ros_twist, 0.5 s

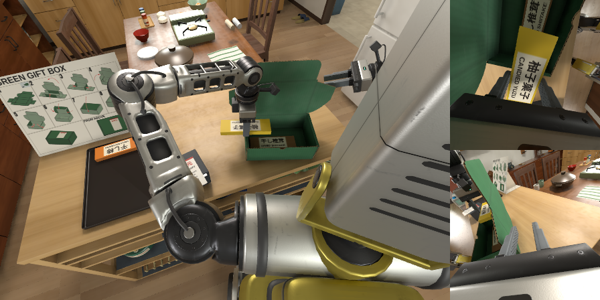R 599 -143 185, 16 93 -34, 98 -17 -2, 30. L 443 140 122, 0 1 -100, -100 -7 0, 57. Base. Camera -43 149 662, 58 8 -81, 7 -100 -5

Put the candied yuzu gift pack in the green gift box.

right_twist: {linear: {x: 0.000, y: 0.000, z: 0.000}, angular: {x: 0.00, y: 0.00, z: 0.00}}
right_gripper: {position: 0.030}
left_twist: {linear: {x: 0.016, y: -0.197, z: -0.058}, angular: {x: 0.00, y: 0.00, z: 0.00}}
left_gripper: {position: 0.051}
cmd_vel: {linear: {x: 0.000, y: 0.000}, angular: {z: 0.000}}
